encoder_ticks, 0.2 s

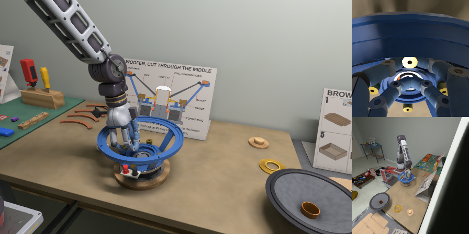R joints 32 14 131 -18 30 -20, 641 -256 81, 2 -19 -98, 100 6 0, 13, tips 18 -15 145, 18 14 145, -18 5 146, -18 -4 146. Torso joints 330. Base. Camera 109 -533 488, 87 22 -45, 26 -96 5
2413,2205,3539,1839,2385,1822,13,18,-15,145,18,14,145,-18,5,146,-18,-4,146,330,0,0,2048

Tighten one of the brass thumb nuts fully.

2408,2210,3531,1829,2410,1948,0,19,17,126,18,-29,114,-18,-39,109,-18,40,108,330,0,0,2048
